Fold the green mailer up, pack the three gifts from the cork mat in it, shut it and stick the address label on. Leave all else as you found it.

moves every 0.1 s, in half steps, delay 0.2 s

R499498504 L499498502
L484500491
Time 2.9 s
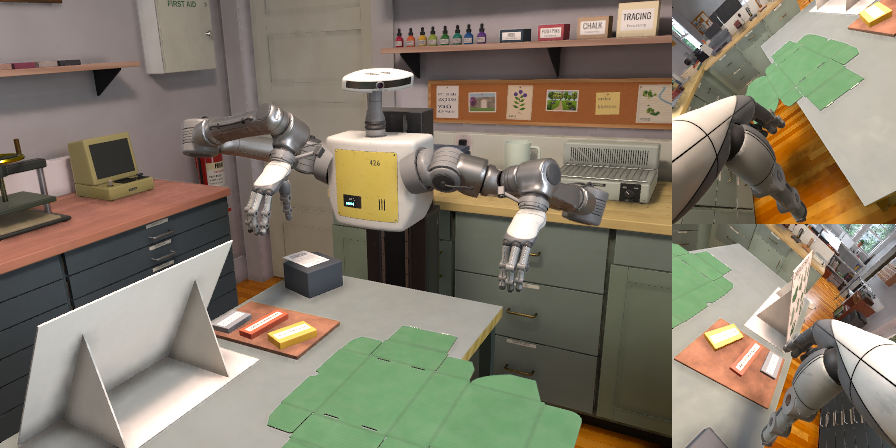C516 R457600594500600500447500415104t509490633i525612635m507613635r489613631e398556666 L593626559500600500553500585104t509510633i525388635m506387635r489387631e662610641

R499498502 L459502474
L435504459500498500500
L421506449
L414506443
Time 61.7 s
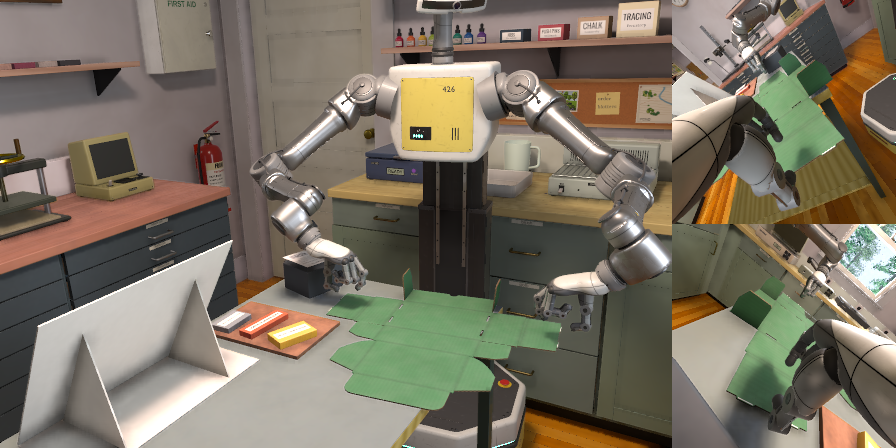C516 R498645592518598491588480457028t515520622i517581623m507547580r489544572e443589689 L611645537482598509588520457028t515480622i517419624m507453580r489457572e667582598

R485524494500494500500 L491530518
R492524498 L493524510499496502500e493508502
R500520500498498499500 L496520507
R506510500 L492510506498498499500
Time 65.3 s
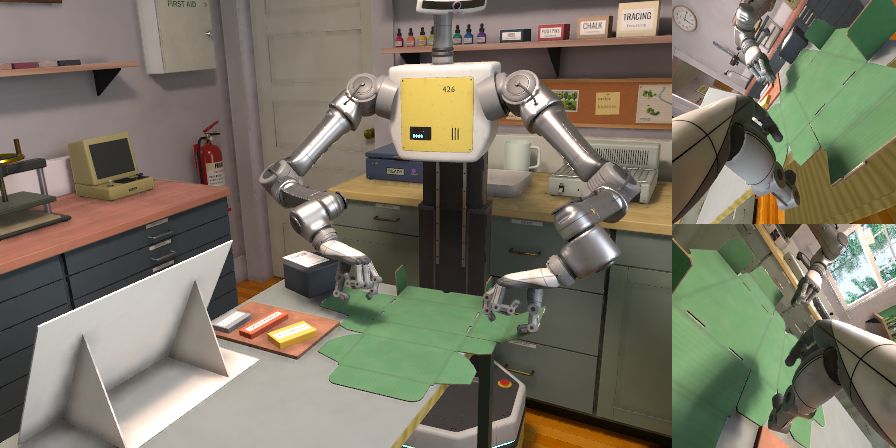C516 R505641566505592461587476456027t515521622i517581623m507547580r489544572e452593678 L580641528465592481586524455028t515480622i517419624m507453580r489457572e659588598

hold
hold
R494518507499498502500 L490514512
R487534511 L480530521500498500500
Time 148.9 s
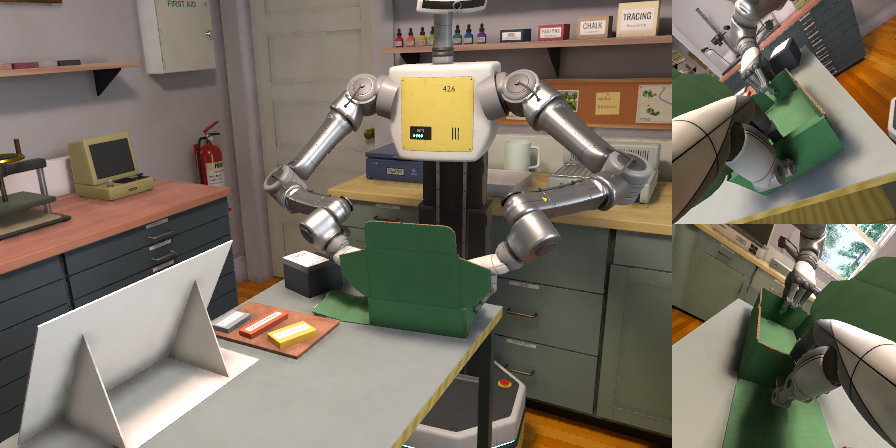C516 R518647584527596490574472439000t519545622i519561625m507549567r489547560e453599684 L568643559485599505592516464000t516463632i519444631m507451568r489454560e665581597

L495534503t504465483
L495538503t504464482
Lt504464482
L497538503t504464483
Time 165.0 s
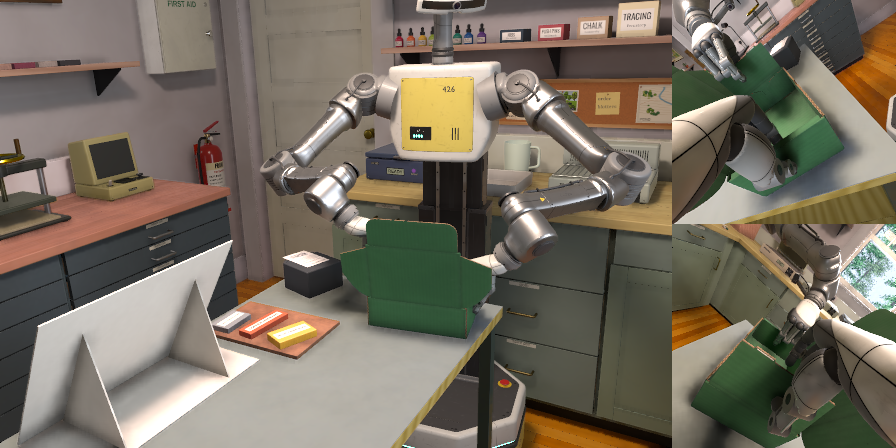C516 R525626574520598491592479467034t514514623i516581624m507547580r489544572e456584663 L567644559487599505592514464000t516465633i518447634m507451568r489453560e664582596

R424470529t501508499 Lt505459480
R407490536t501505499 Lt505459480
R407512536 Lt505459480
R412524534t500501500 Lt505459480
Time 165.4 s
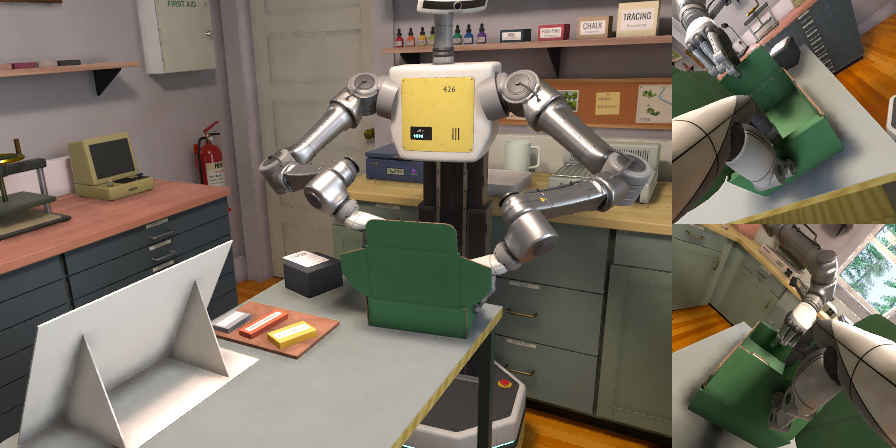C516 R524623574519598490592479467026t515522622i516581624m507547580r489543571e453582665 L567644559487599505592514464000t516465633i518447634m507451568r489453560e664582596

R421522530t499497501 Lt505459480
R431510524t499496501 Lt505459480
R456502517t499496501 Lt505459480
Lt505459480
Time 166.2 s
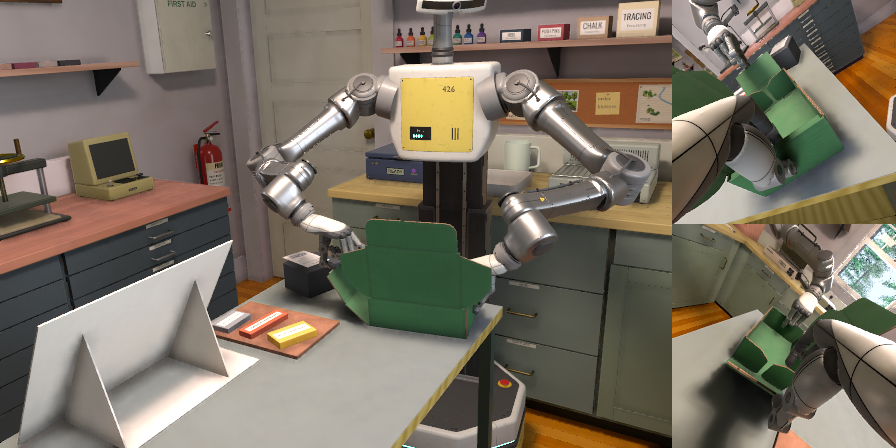C516 R497626584520597490592478467027t515521622i516581624m507547580r489543571e443582679 L567644559487599505592514464000t516465633i518447634m507451568r489453560e664582596

R477484492492502477500t500507498i501493498m500500498r500500498 Lt505459480
R470480489488502470500t500501500i500499500m500500501r500500501e502512509 Lt505459480
R468482489488500468500t500505499i501495499m500500499r500500499 Lt505459480
R461496499490498470500t500498501i500502501m500500501r500500501 Lt505459480
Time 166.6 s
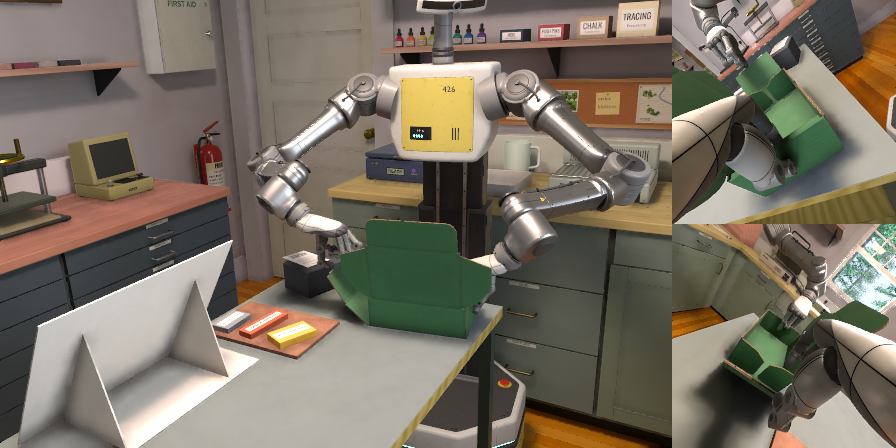C516 R495625583527595488590470467024t515523622i517579623m507547580r489543571e443583680 L567644559487599505592514464000t516465633i518447634m507451568r489453560e664582596

R451514513491496473500 Lt505459480
R442524521491496473500 Lt505459480
R442528521491496473500 Lt505459480
R465540513492496477500 Lt505459480
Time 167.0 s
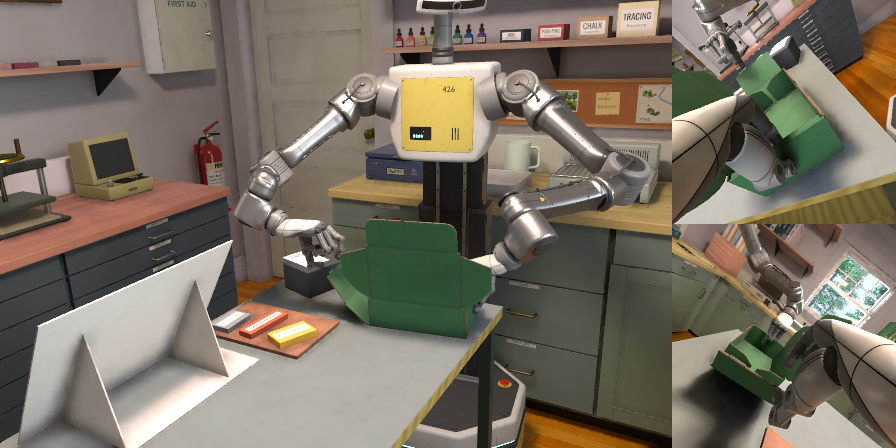C516 R488623582547586480581449472022t515524622i517578623m507547580r489543571e444587683 L567644559487599505592514464000t516465633i518447634m507451568r489453560e664582596

R495554503493498481500 Lt505459480
R511562497494500484500 Lt505459480
R516562494496500484500 Lt505459480
R529538492497500489500 Lt505459480
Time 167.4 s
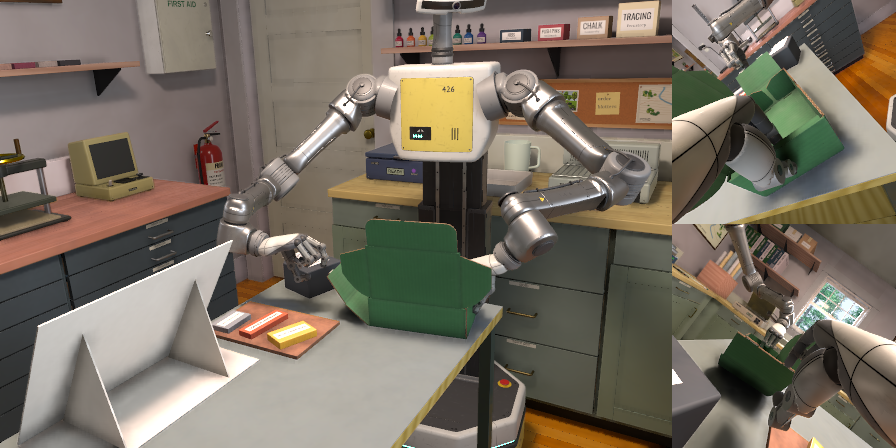C516 R481631585562574476571433477023t515523622i517578623m507547580r489543571e450593681 L567644559487599505592514464000t516465633i518447634m507451568r489453560e664582596

R546506486499502496500e518508488 Lt505459480
R553486481e509506498 Lt505459480
R555482482501502502500e508508500 Lt505459480
R566476485501504504500e504512509 Lt505459480
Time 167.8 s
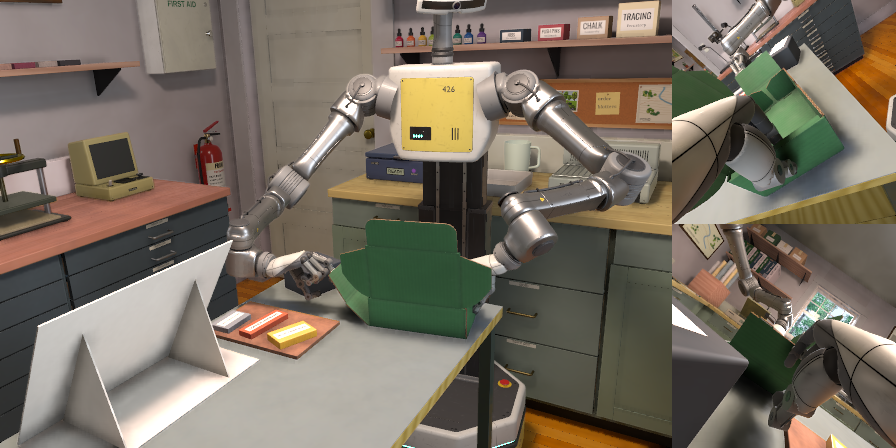C516 R487639583568568474565427479023t515523622i517578623m507547580r489543571e457597677 L567644559487599505592514464000t516465633i518447634m507451568r489453560e664581596

R575470490502506507500 Lt505459480
R580472495504504509500 Lt505459480
R580480495503502511500 Lt505459480
R574496494504500514500i499501500 Lt505459480
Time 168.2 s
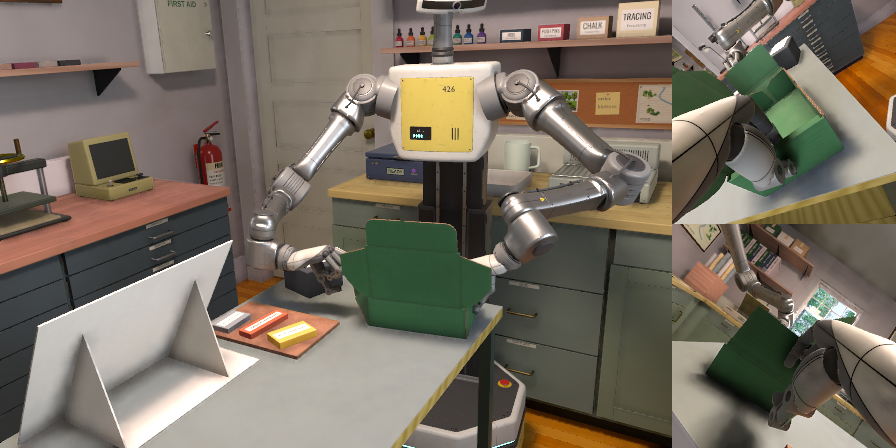C516 R501635579565571473567429476023t515523622i517578623m507547580r489543571e457599679 L567644559487599505592514464000t516465633i518447634m507451568r489453560e664581596

R566508493504500516500t500501500i499499500 Lt505459480
R547514496503500511500t500503500i500498500e506498485 Lt505459480
R529516500t500506499i500496500m500500498r500500498e508500488 Lt505459480
R515516500504500509500t500501500i500501501m500500501r500500501 Lt505459480
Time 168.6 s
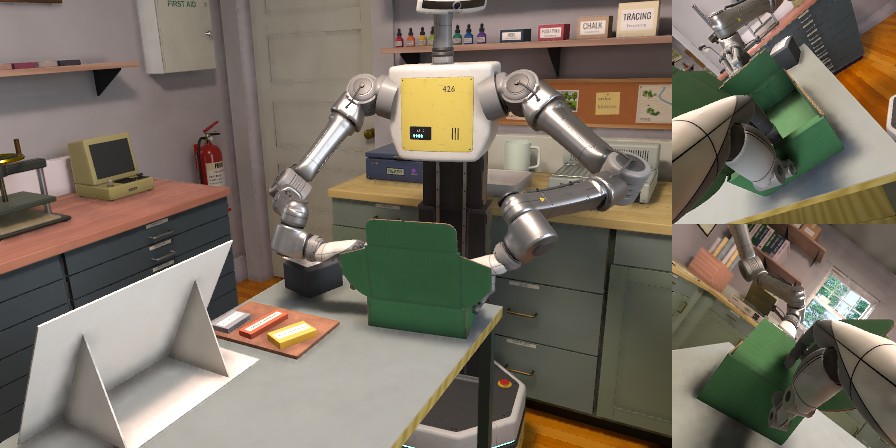C516 R516634578558578476573437473023t515523622i517577622m507547580r489543571e458600679 L567644559487599505592514464000t516465633i518447634m507451568r489453560e664581596

R508512500507500519500m500500501r500500501 Lt505459480
R504510499510500525500i500503502r500500501 Lt505459480
R504508499509500527500t500499500 Lt505459480
R502508499509500527500i499503502 Lt505459480
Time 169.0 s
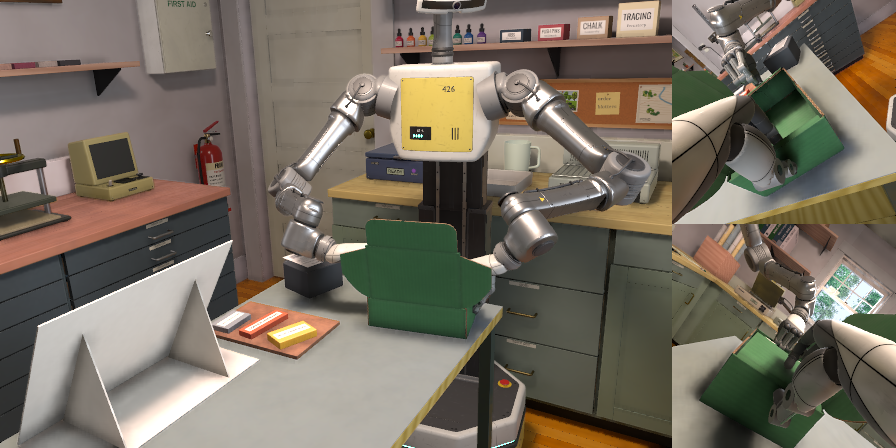C516 R520636577551583478578444471019t516526622i517575622m507547580r489543571e457598677 L567644559487599505592514464000t516465633i518447634m507451568r489453560e664581596

R502508499509500527500t500501500i499500501 Lt505459480
R502508501509500527500t500502500i500498500 Lt505459480
R502508501511500528500t500505499i501494498m500500498r500500498 Lt505459480
R500508500511500526500t500505499i501494498m500500497r500500497 Lt505459480
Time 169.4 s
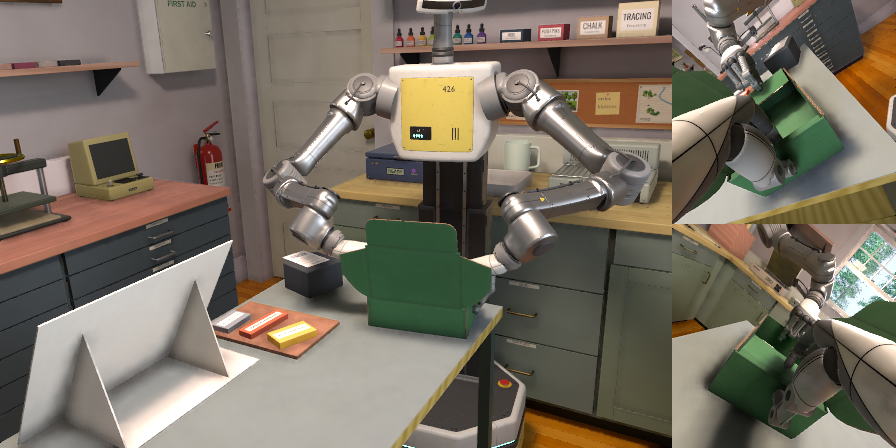C516 R520638577536592484586460468021t515525622i517577624m507547581r489543571e455592673 L567644559487599505592514464000t516465633i518447634m507451568r489453560e664582596

R500510500510500525500t500505499i501494498m500500496 Lt505459480
R499510502506500522500r500501498 Lt505459480
R497508503505500518500t500503500 Lt505459480
R495508503504500514500t500503500e503484482 Lt505459480
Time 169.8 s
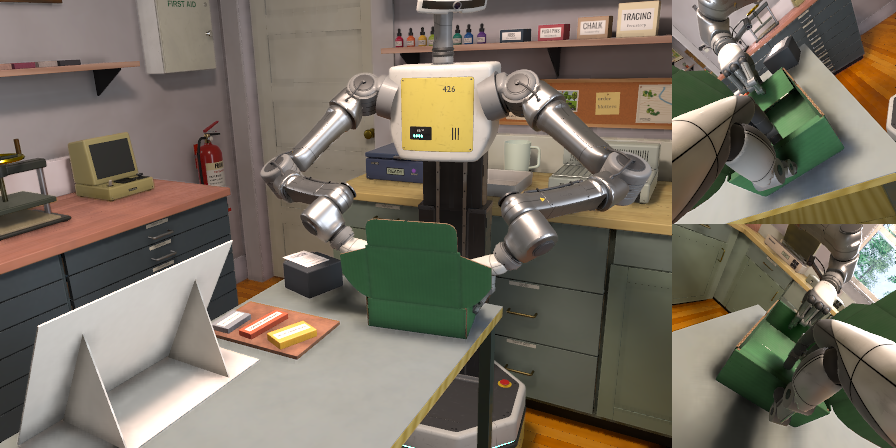C516 R520640577518598491592480466017t516528621i517574623m507547578r489543569e454586667 L567644559487599505592514464000t516465633i518447634m507451568r489453560e664582596

R495508503505500512500t500502500 Lt505459480
R495508505504500509500t499501500 Lt505459480
R495506505502500507500t499501500i500497500 Lt505459480
R493504504 Lt505459480
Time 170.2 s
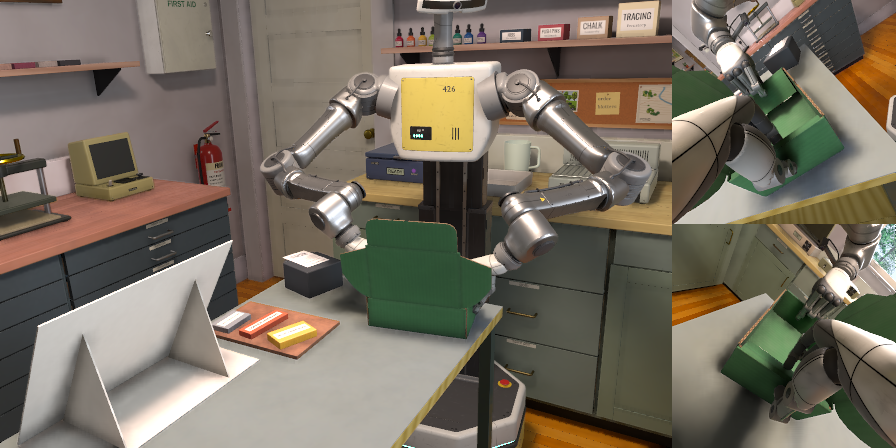C516 R519642577504600496594494465013t516531621i518573622m507547576r489544568e455583664 L567644559487599505592514464000t516465633i518447634m507451568r489453560e664581596

R493504504501500502500 Lt505459480
R495506503 Lt505459480
R498504499 Lt505459480
Lt505459480
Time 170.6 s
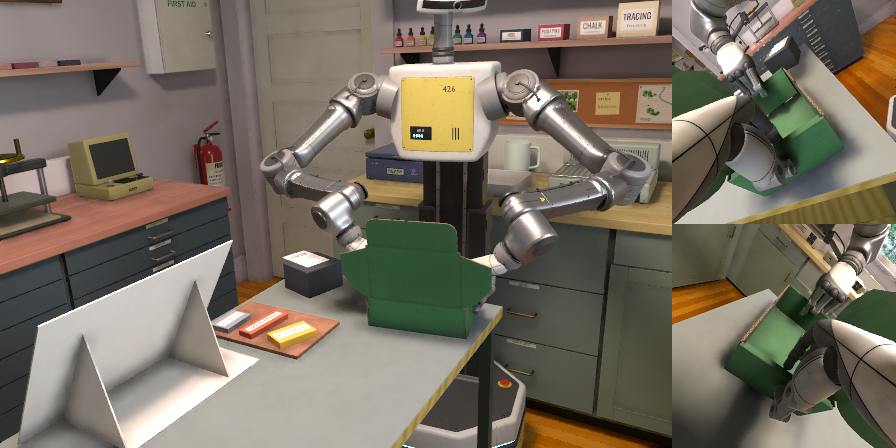C516 R518643578501600497594498465013t517531621i518573623m507547576r489544568e455582663 L567644559487599505592514464000t516465633i518447634m507451568r489453560e664581596

Rt500502500i501495500 Lt505459480
Lt505459480
Lt505459480
Lt505459480
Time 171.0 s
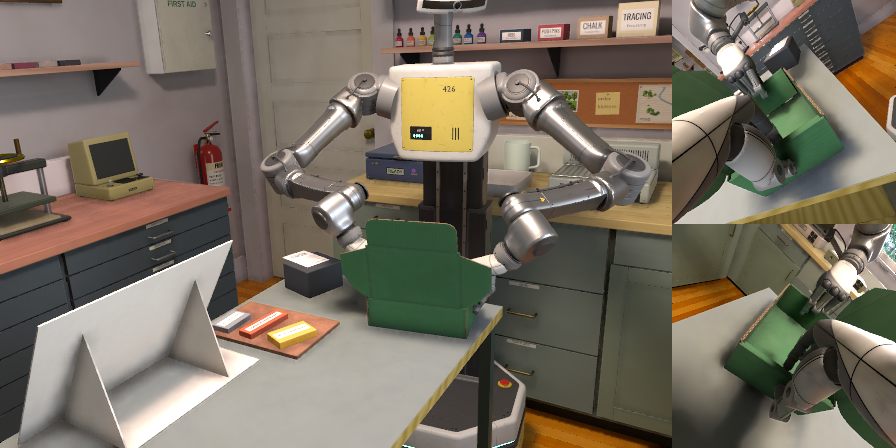C516 R518643578500600497594499465012t517532621i518572623m507547576r489544568e455582663 L567644559487599505592514464000t516465633i518447634m507451568r489453560e664581596

Lt505459480
Ri500497499 Lt505459480
Lt505459480
Lt505459480
R498502501501500502500m500500501r500500501 Lt505459480
R498504499504500507500t499499500i500498500m500500502r500499502 Lt505459480
R498504499504500509500t500498501i500499501m500500504r500499503 Lt505459480
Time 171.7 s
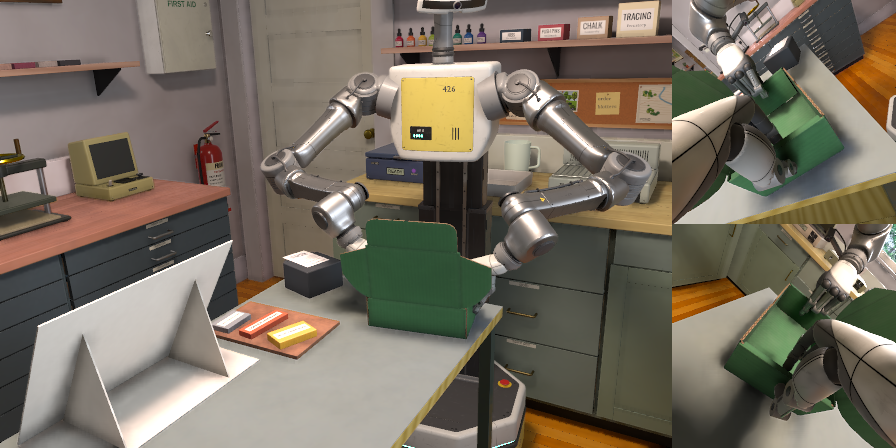C516 R518643578500600497594499465010t517533621i518571623m507547576r489544568e455582663 L567644559487599505592514464000t516465633i518447634m507451568r489453560e664581596

R501504498504500509500t500496501i500502501m500500503r500499503 Lt505459480
R500506500506500514500m500500503r500500502 Lt505459480
R500508500509500521500i500502500 Lt505459480
R502508501510500525500 Lt505459480
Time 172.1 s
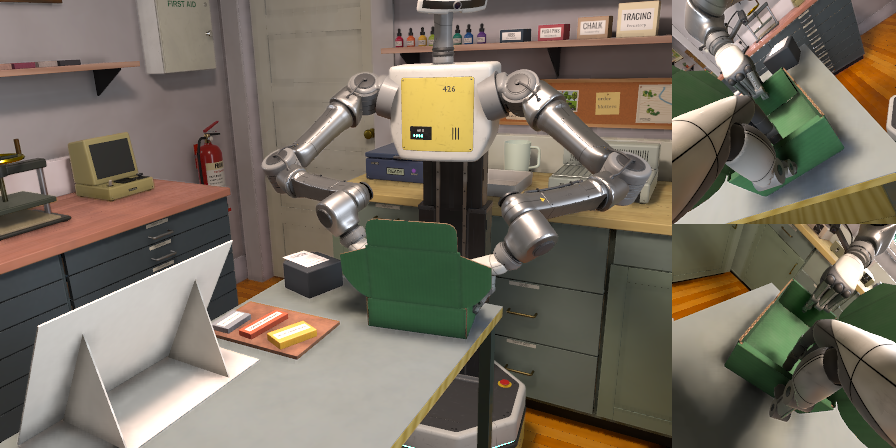C516 R518643577494600500594505465012t517531622i518571624m507547579r489543571e456581660 L567644559487599505592514464000t516465633i518447634m507451568r489453560e664581596

R502510501510500525500t500499500m500500502 Lt505459480
R502508501508500523500t499498500i499501500m499500500 Lt505459480
R502506501508500523500 Lt505459480
R500506500509500521500m500500499 Lt505459480
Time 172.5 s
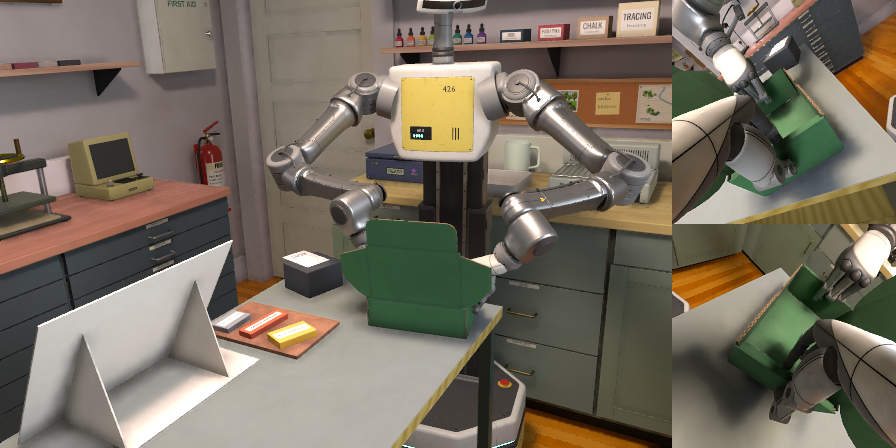C516 R518645577478597507591523466015t516529622i518574624m507547581r489543572e461578654 L567644559487599505592514464000t516465633i518447634m507451568r489453560e664581596

R502506501507500521500t500502500 Lt505459480
R499506502507500521500t500503499i500497499 Lt505459480
R497506503507500519500t501506498i501494498m500500498r500500498 Lt505459480
R495504503506500516500t500505499 Lt505459480
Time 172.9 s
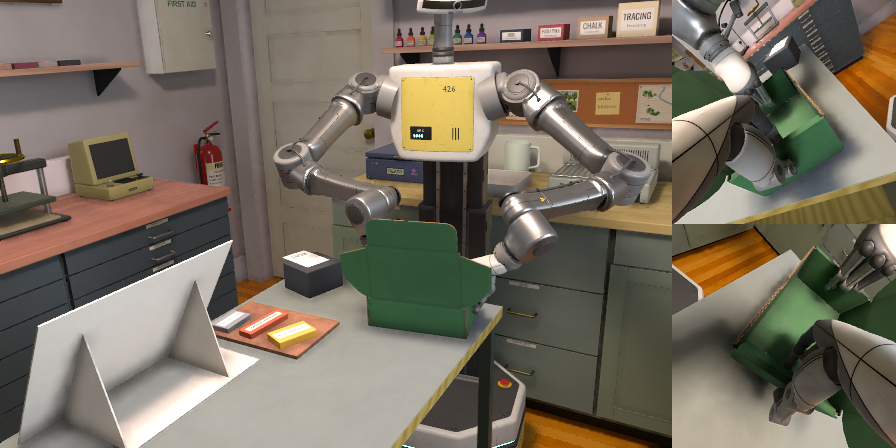C516 R518646577463592512586539468017t516528622i517576624m507547580r489543572e466575648 L567644559487599505592514464000t516465633i518447634m507451568r489453560e664581596

R495504503506500516500t500504499m500500497r500500497 Lt505459480
R493506504507500519500t500505499i501494499 Lt505459480
R490506506507500519500t500505499 Lt505459480
R488506505507500519500m500500499r500501499 Lt505459480
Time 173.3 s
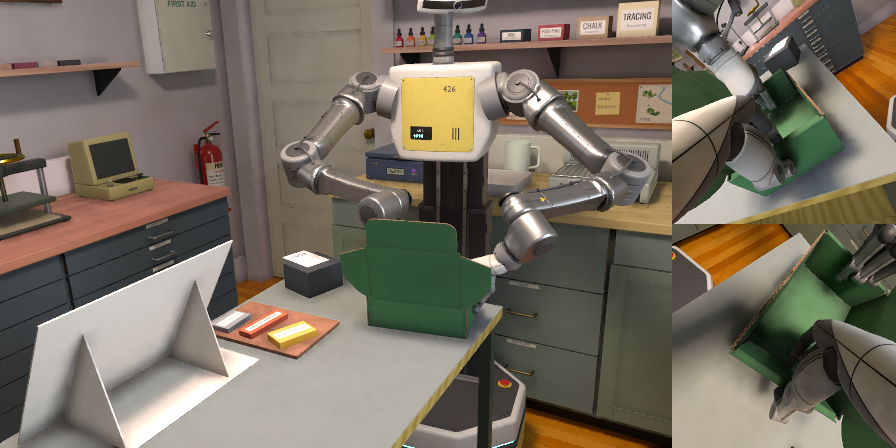C516 R518646577452586516581551470015t516529622i517575622m507547578r489543569e471573644 L567644559487599505592514464000t516465633i518446634m507451568r489453560e664582596

R486508506507498519500 Lt505460480
R486508506508498523500i501495501 L501514504t505460479
R486508506511500528500 Lt505460480
R488508505509500521500 Lt505460480i509538474
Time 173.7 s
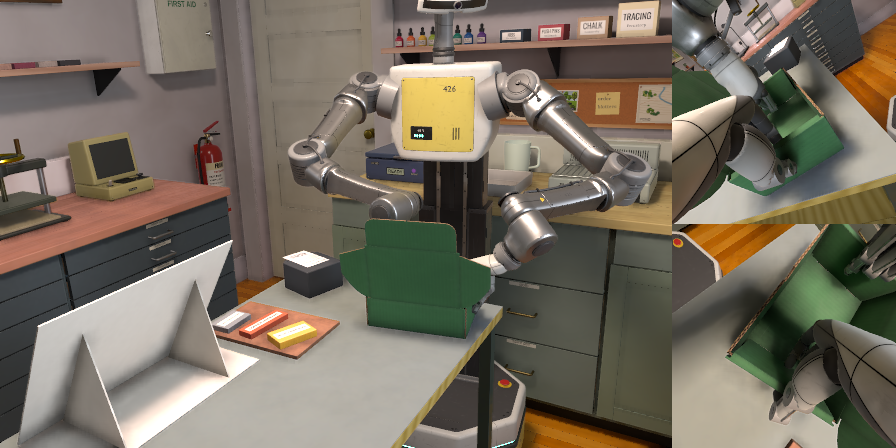C516 R517646577442579520574561472017t516528624i518576621m507547576r489544568e476572640 L567644559486599505592514464000t516465633i518446635m507451568r489453560e664582596

Rt501507496i500496503 Lt505460480
R490504506499498496500 Lt505460480
R490500506493498481500 Lt505460480
R493498504491500473500 Lt505460480
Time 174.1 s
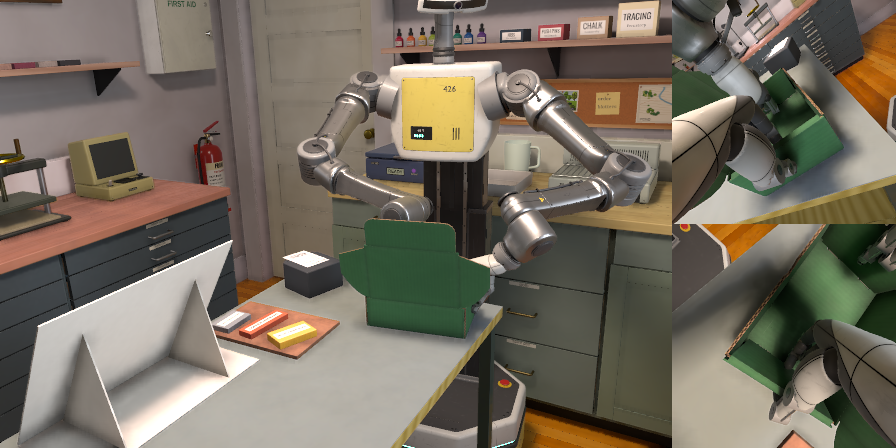C516 R517646578434571523567570475016t516528623i518573620m507547576r489544568e481571637 L567644560486599505592514463000t516465633i518446635m507451568r489453560e664582596

R495496503490500470500 Lt505460480
R498496501488500470500t500505499i500497501e457510527 Lt505460480
R500494500488500470500t500506499i500495500 Lt505460480
R502494501491500479500t501507499i501495499m500500499r500500499 Lt505460480
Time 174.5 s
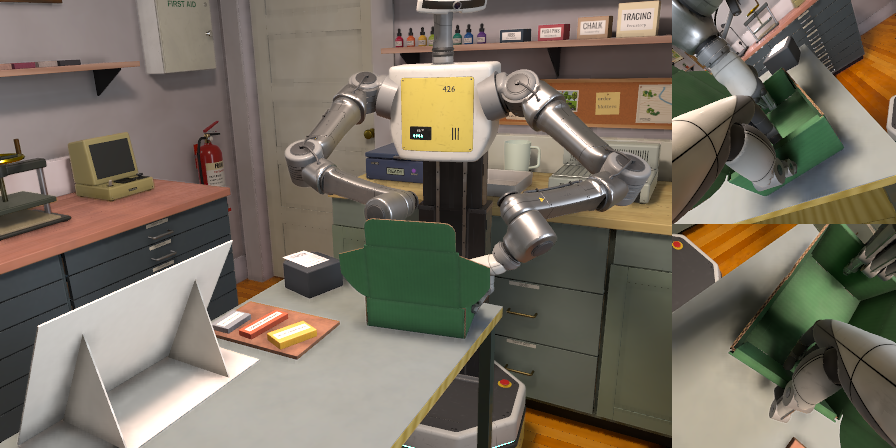C516 R516646578445581519576558471013t517531621i518573622m507547576r489544568e472573643 L567644560487599505592514464000t516465633i518446634m507451568r489453560e664582596

Rt500508499i501493498 Lt505460480
R502498499501500498500t500509498i501492497 Lt505460480
Rt500510498i501491497m500500499 Lt505460480
Rt501511497i502491497r500500499 Lt505460480
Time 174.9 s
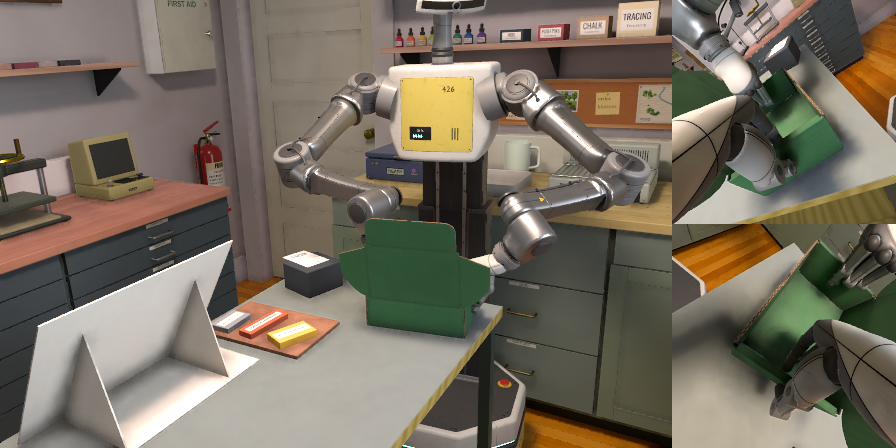C516 R517646578461591513585541468008t517534621i518569623m507547575r489544567e466574648 L567644560487599505592514464000t516465633i518446634m507451568r489453560e664582596

Rt501512496 Lt505460480
Rt501513495i502490496m500500499 Lt505460480
Rt501514495 Lt505460480
R499502502505498512500t501515495i501489495r500500499 Lt505460480
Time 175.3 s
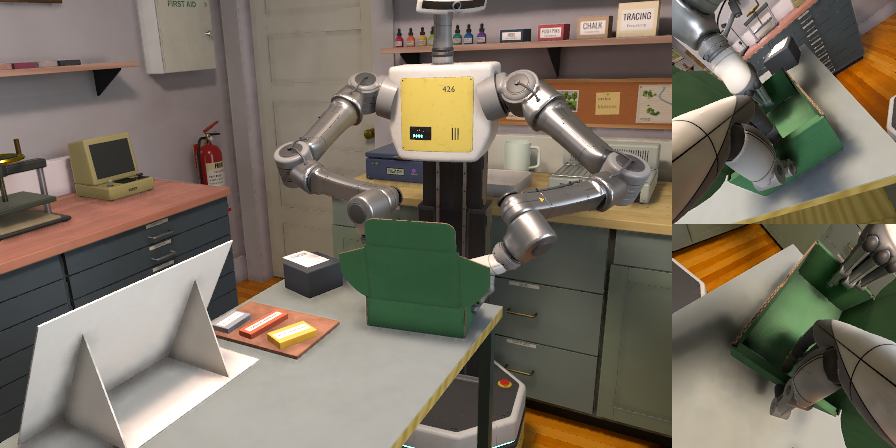C516 R517646577461591513585541468007t517534622i519568623m507547574r489544566e466574647 L567644560487599505592514464000t516465633i518446635m507451568r489453560e664582596

R499506504511498526500t502515495i502488495m500501499 Lt505460480
R499506502513500535500t501516494m500501498r500501498 Lt505460480
R499508504515500537500t501516494i502488496 Lt505460480
R499508504512500532500t502517494 Lt505460480
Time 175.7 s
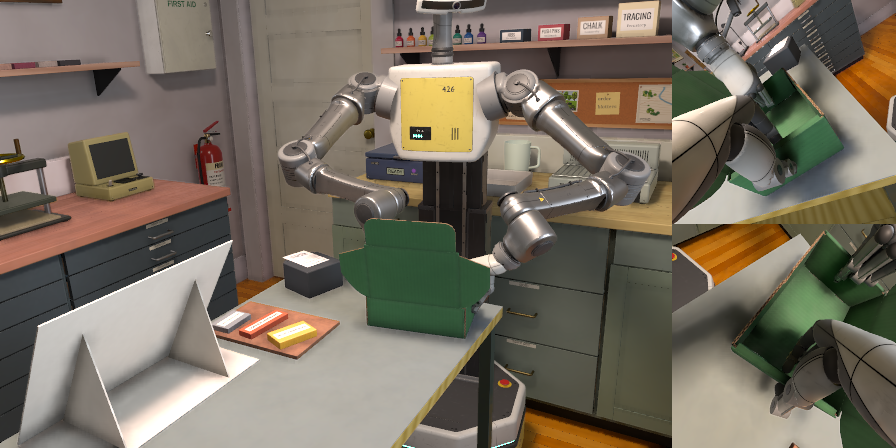C516 R516646578451586517580552470005t517535622i519566621m507547573r489544565e469573645 L567644560487599505592514464000t516465633i518446635m507451568r489453560e664582596

R499506504509500527500t502518493i502489496 Lt505460480
R496508505508500523500t502520492 Lt505460480
R495508505509500521500t502521491i502488496 Lt505460480
R494508507506500516500t503522490m500500499 Lt505460480
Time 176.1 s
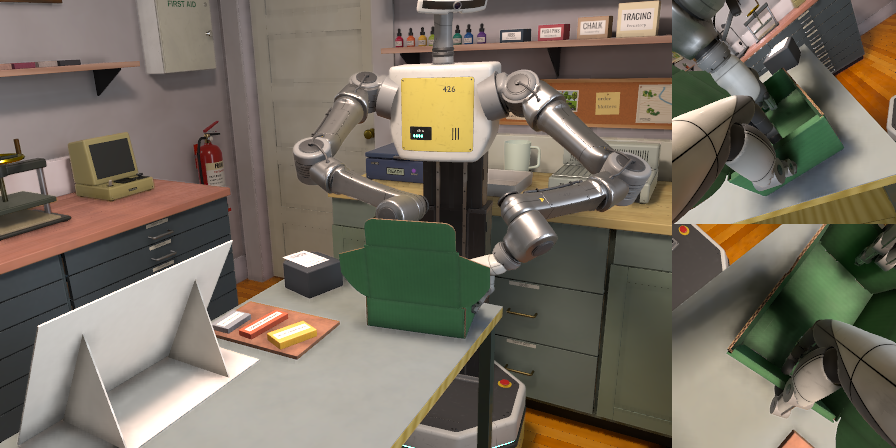C516 R516646578436574522569568474005t517535622i519564620m507548572r489545564e479571638 L567644560486599505592514464000t516465633i518446635m507451568r489453560e664582596

R492506506504498509500t503523489i502487497r500500499 Lt505460480
R492506506t503524489 Lt505460480
Rt503525488i502486497 Lt505460480
Rt503526488m500500499 Lt505460480
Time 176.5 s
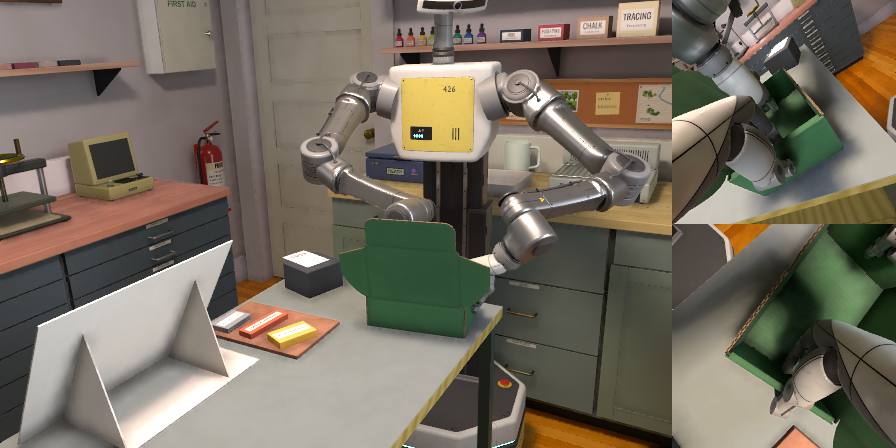C516 R516646578430567525563574476006t517534623i519565619m507548571r489545564e484570636 L567644560486599505592514464000t516465633i518446635m507451568r489453560e664582596

Rt503526487i502485496 Lt505460480
Rt504527486 Lt505460480
Rt504528486i503484496r500501499 Lt505460480
Rt504528486 Lt505460480
Rt504529485i503483496m500500499 Lt505460480
Rt504529485i502482495 Lt505460480
R494510507t504530484r500500499 Lt505460480
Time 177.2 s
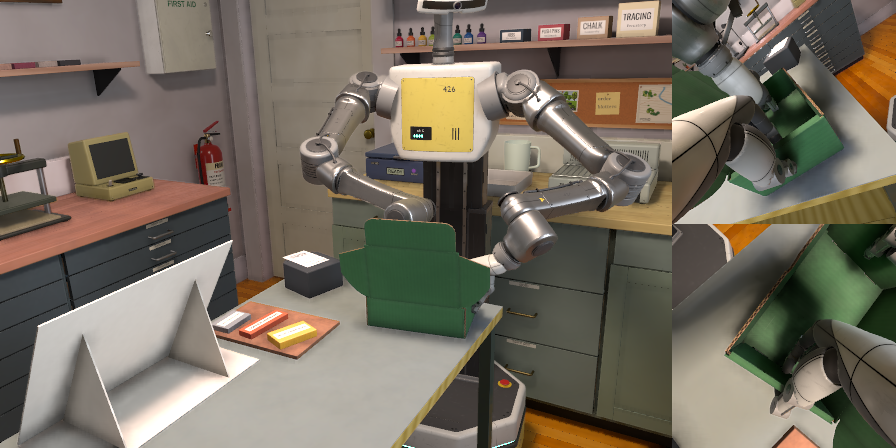C516 R516646578431568524563574476006t517534623i520565619m507548570r489546562e483570636 L567644560486599505592514464000t516465633i518446635m507451568r489453560e664582596

R494512507t505531484i500481495m500501499 Lt505460480
R494514507505498505500t505532483 Lt505460480
R494518507t506533482 Lt505460480
R495520505 Lt505460480
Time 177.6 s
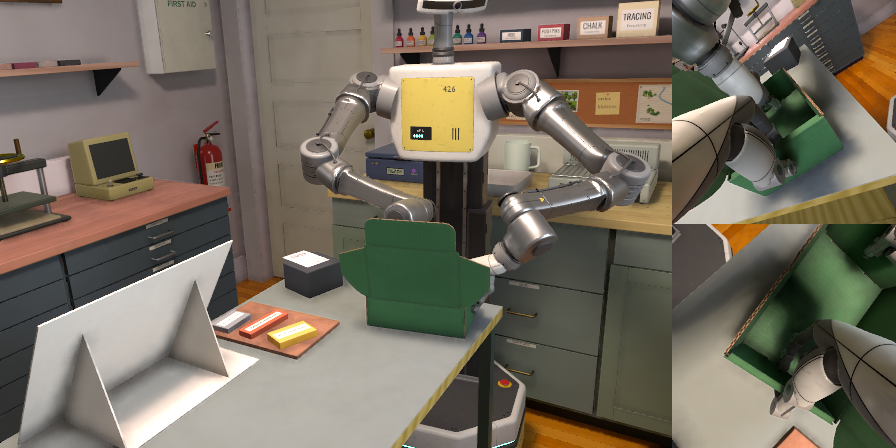C516 R516646578431568525563574475006t517534623i525564619m507548569r489546561e484570636 L567644560486599505592514464000t516465633i518446635m507451568r489453560e664582596

R495522505t504533485i500480491m500500499r499500499 Lt505460480
Rt504534485 Lt505460480
Rt504535485 Lt505460480
Rt504535484i502486495 Lt505460480
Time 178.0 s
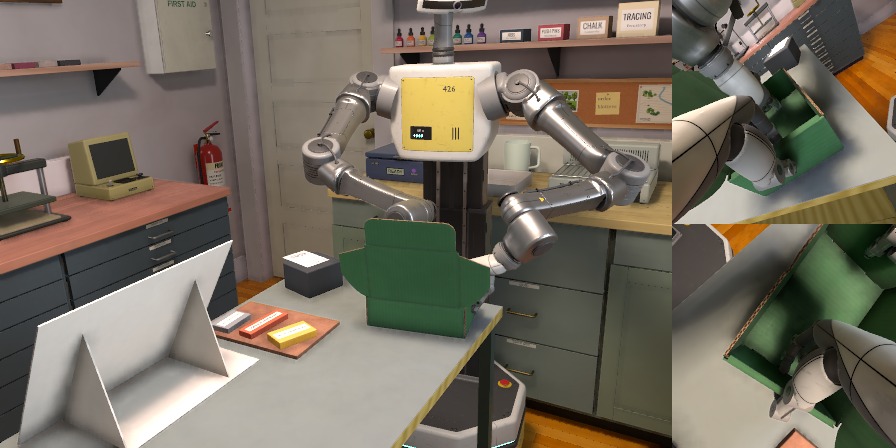C516 R516647578431568525563574476007t516531623i523560617m507549568r489546561e485571636 L567644560486599505592514464000t516465633i518446635m507451568r489453560e664582596

Rt504535485 Lt505460480
Rt504535485 Lt505460480
R493512504t504535485 Lt505460480
R495504503t504530488i502488496 Lt505460480
R495502503t501513496i500494498 Lt505460480
R495502503t500499500i501499500 Lt505460480
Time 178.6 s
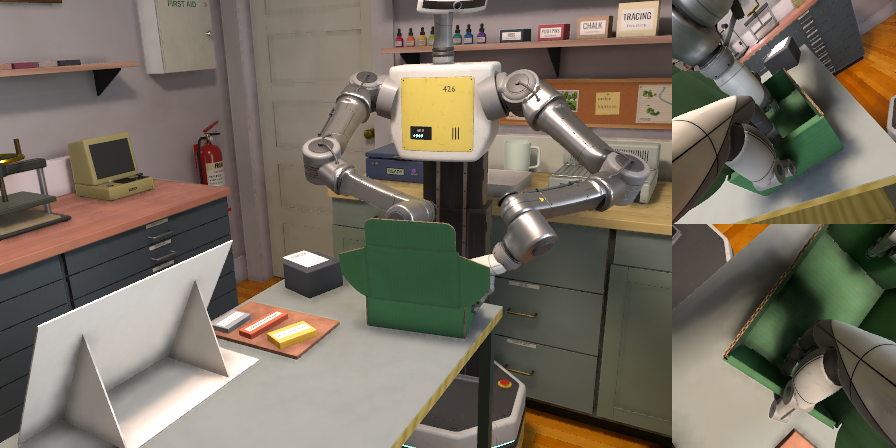C516 R516647578430567525563574476006t516531623i521558616m507549568r488546560e485571636 L567644560486599505592514464000t516465633i518446635m507451568r489453560e664582596

Ri501500500 Lt505460480
Rt500499499 Lt505460480
Rt500500499i500501500 Lt505460480
Rt500499500i500502501 Lt505460480
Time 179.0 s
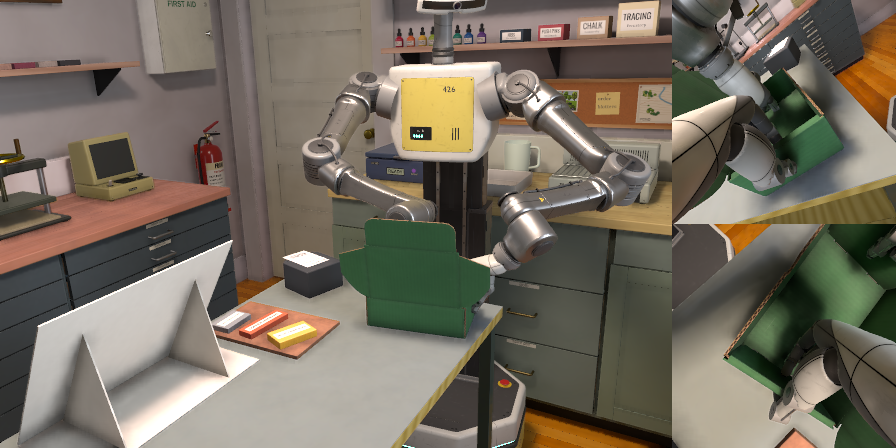C516 R516647578430567525563574477008t516529623i521558616m507549567r488546560e485571635 L567644560486599505592514464000t516465633i518446635m507451568r489453560e664582596

Rt499498500i499504501 Lt505460480
Lt505460480
Ri499503501 Lt505460480
Lt505460480
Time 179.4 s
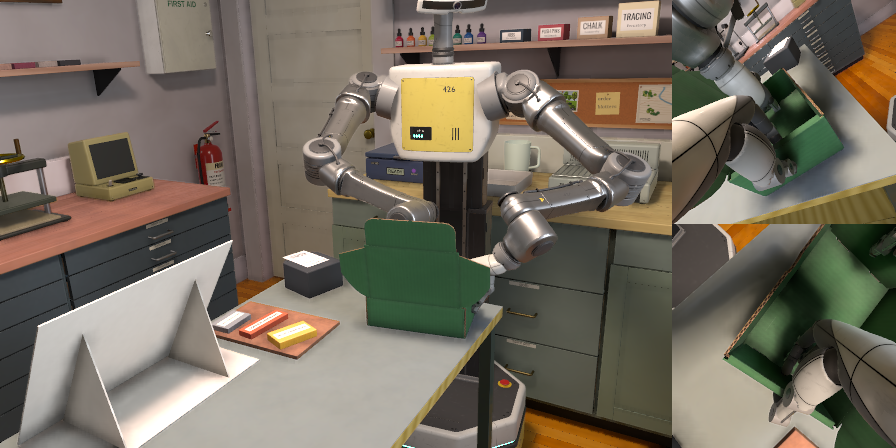C516 R516647578429566525562575477012t516527623i521560616m507549567r488546560e485571635 L567644560486599505592514464000t516465633i518446635m507451568r489453560e664582596

R499496502495500488500t500501500i500501501 Lt505460480
R498492501489500474500 Lt505460480
R496490501487500465500i499504503m500499505r500499504 Lt505460480
R495490503487500463500t500501500i498507505m500498508r501497507 Lt505460480
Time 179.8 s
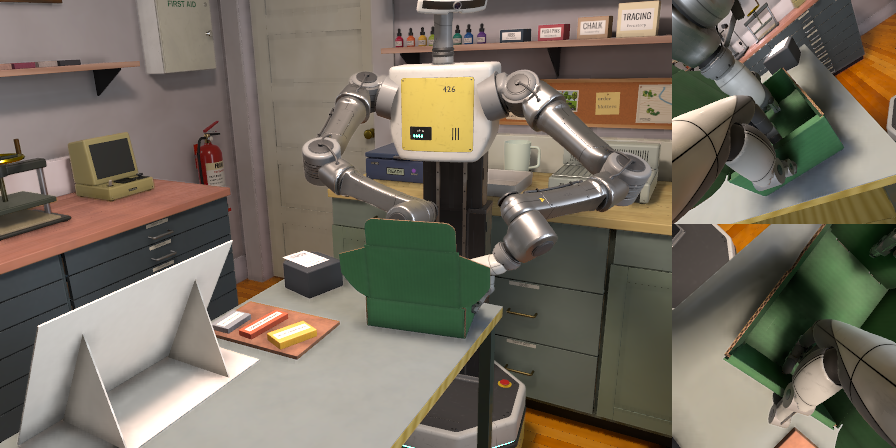C516 R516647578431568524564573476014t516526623i520563616m507549567r488546560e484571636 L567644559486599505592514464000t516465633i518446635m507451568r489453560e664582596

R498490501487500463500i498508505m500499509r501497507 Lt505460480
R498490501487500463500i498506503m500500507r500499506e448510537 Lt505460480
R498492501487500463500i499504502m500500505r500500504 Lt505460480
R496492501487500465500t500501499r500500503 Lt505460480
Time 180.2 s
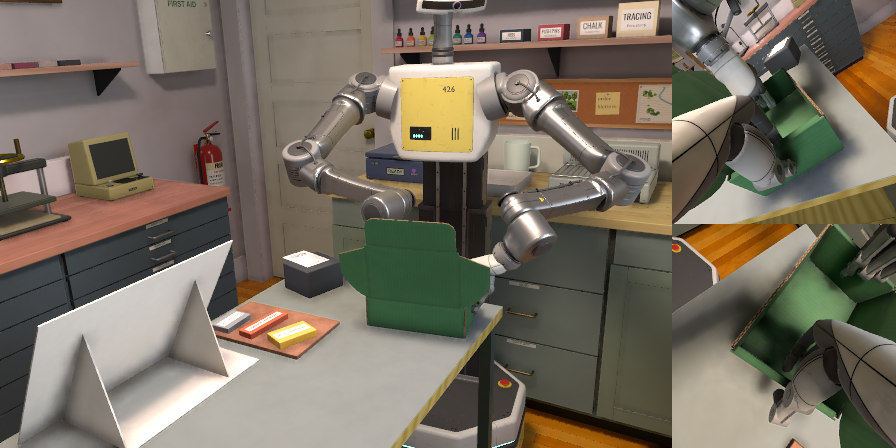C516 R517646578451585517580552470015t516527623i519569621m507547575r489543566e471573644 L567644560486599505592514464000t516465633i518446635m507451568r489453560e664582596

R496492501487502465500r500500502 Lt505460480
R495492503485502463500 Lt505460480
R497494503485500463500 Lt505460480
R498494501487500463500 Lt505460480
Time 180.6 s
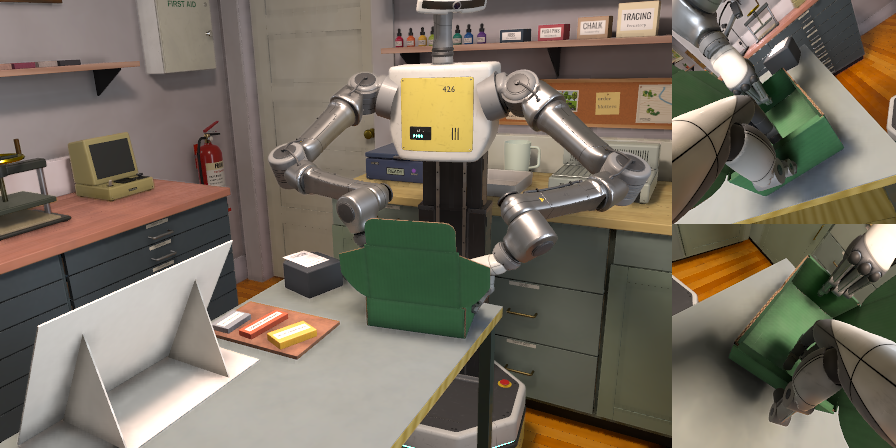C516 R517644577471595509589530467016t516527622i518573623m507547580r489543570e461577653 L567644560486599505592514464000t516465633i518446635m507451568r489453560e664582596

R498494501487500463500 Lt505460480
R496494501487500465500 Lt505460480
R495494503487500465500 Lt505460480
R495494503487500465500 Lt505460480
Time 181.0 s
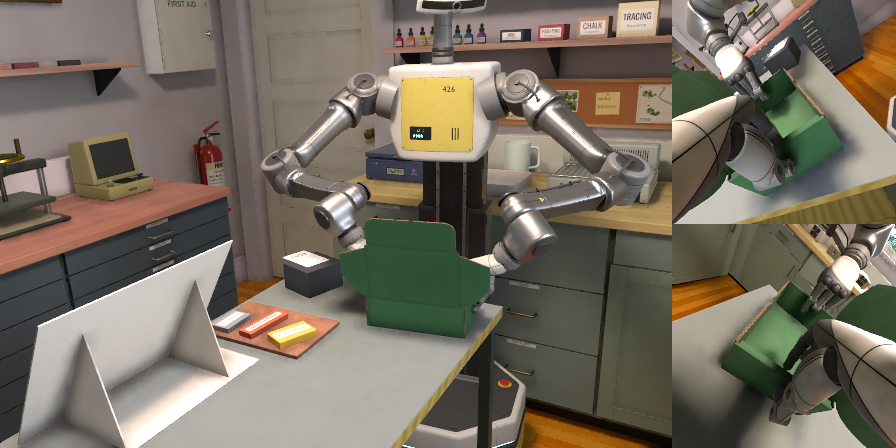C516 R518643577501600497594498465016t516528622i518573623m507547580r489543571e455582662 L567644560486599505592514464000t516465633i518446635m507451568r489453560e664582596

R498502501490500475500 Lt505460480
R499510502496500486500 Lt505460480
R499514502498500493500 Lt505460480
R499516502499500496500m500500502 Lt505460480
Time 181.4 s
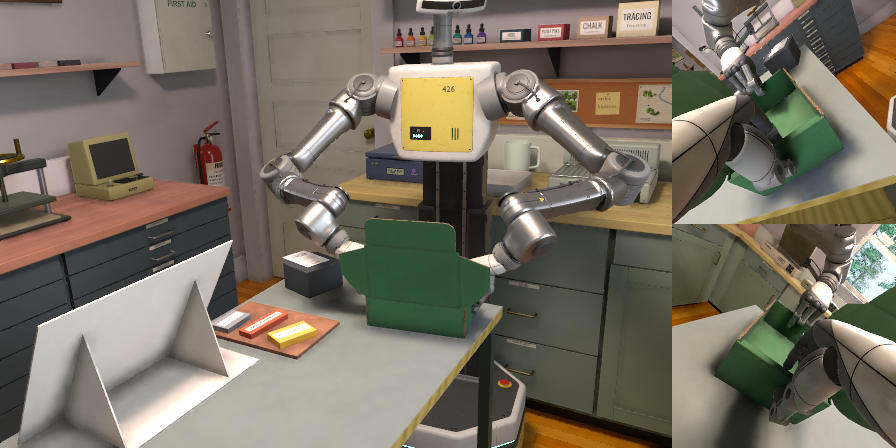C516 R518642577524596488590474466016t516528622i518573623m507547580r489543571e454589670 L567644560487599505592514464000t516465633i518446635m507451568r489453560e664582596

R497516503 Lt505460480
R497516503 Lt505460480
Lt505460480
Lt505460480
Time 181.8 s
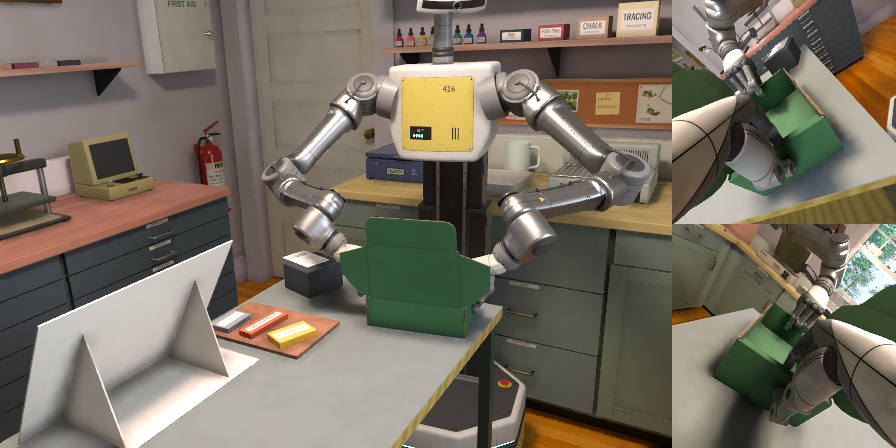C516 R518642577527595486589470467017t516528622i518573623m507548578r489543571e454590671 L567644560486599505592514464000t516465633i518446635m507451568r489453560e664582596

R497514503502500499500m499499503 Lt505460480
Lt505460480
Rm499499504 Lt505460480
R497514503506500508500m500498504 L503512503t505460480
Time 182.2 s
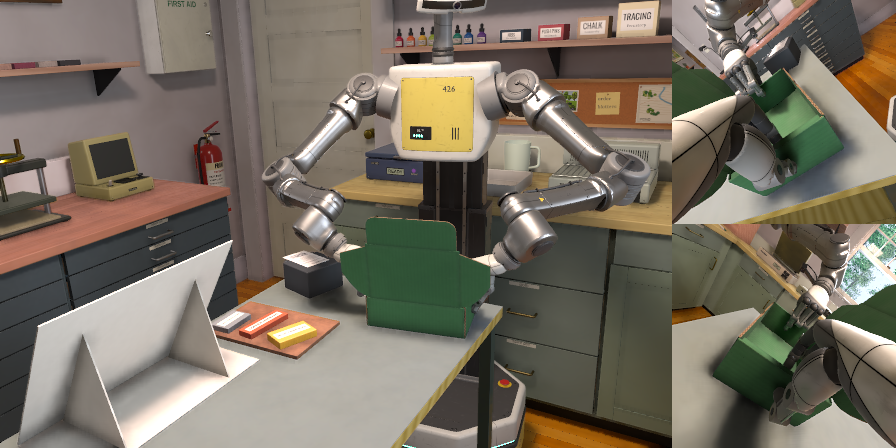C516 R518642577527595486589469467017t516528622i518573623m507548578r489543571e454590671 L567644560486599505592514464000t516465633i518446635m507451568r489453560e664582596

R495514505508498517500 L503508503t505460480
R494512507511498522500 L503504503t505460480
R494510507511500522500i500499500m500498504 L501502502t505460480
R494510507508500515500t500502500i500498500m500499502 Lt505460480
